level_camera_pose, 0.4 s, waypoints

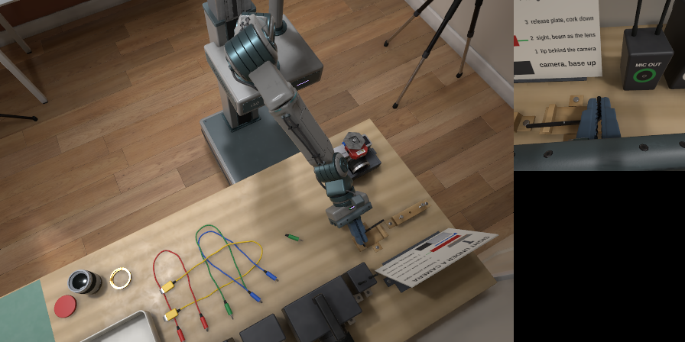R 270 942 213, 41 57 -71, -86 -1 -51, 4. Base. Camera 1841, -2 91 41, 100 2 0
R568736303541557429414499449004 B500500500

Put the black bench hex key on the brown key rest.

R568740303542557429413501450000
